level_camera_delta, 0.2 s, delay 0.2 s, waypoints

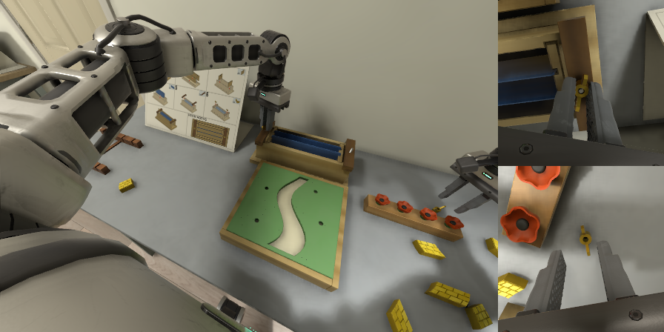R 512 390 242, 0 100 0, -21 0 98, 33. L 55 328 483, 0 100 0, -70 0 71, 13. Base. Head 26 47. Camera 1296, 0 73 68, 100 0 0

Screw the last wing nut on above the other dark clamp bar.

R499521505500501500490 L500502500501500500487 B500500500
